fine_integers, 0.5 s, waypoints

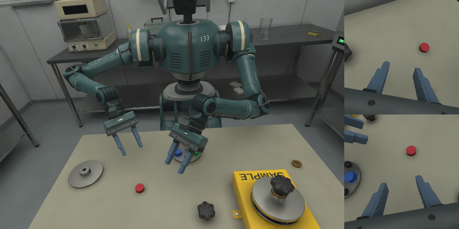R 462 -234 77, 54 37 -76, 56 -83 0, 52. L 546 -83 77, 48 -48 -73, -70 -71 1, 45. Base. Camera 952 -55 552, -82 -5 -57, 0 100 -8
46184,-23440,7714,-26416,-8085,-9854,5236,54647,-8332,7733,24883,-10088,9692,4529,0,0,0

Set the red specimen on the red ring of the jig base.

47760,-32567,7695,-28824,-2318,-10657,5236,56694,-18853,6265,24616,-9821,10123,4529,-11,-7,-1
